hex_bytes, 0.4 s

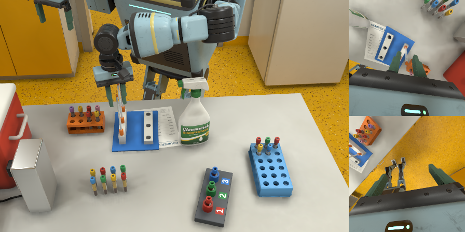R -414 657 1207, 0 100 0, -91 0 42, 110. L -176 766 906, 5 99 -13, -95 0 -32, 30. Base. Camera 960, 0 67 74, 100 0 0

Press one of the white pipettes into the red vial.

8008008008008008000007F280284A800800800FED800800800
